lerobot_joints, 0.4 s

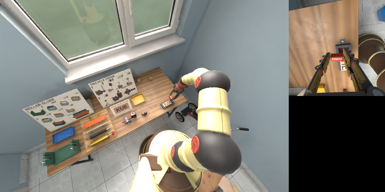R joints 9 7 68 69 12 37 -137, 558 -46 97, 0 12 -99, -87 -48 -6, 42. Torso joints 265. Base. Camera 42 197 988, 48 5 -88, 11 -99 0
{"j1.pos": 8.7, "j2.pos": 6.8, "j3.pos": 68.5, "j4.pos": 68.8, "j5.pos": 11.6, "j6.pos": 37.5, "j7.pos": -137.1, "grip.pos": 32, "t1.pos": 264.8, "forward.pos": 0.0, "left.pos": 0.0, "turn_left.pos": 0.0}

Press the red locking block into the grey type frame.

{"j1.pos": 11.4, "j2.pos": 10.1, "j3.pos": 67.8, "j4.pos": 67.2, "j5.pos": 11.1, "j6.pos": 41.6, "j7.pos": -144.3, "grip.pos": 25, "t1.pos": 264.8, "forward.pos": 0.1, "left.pos": 0.3, "turn_left.pos": 0.0}
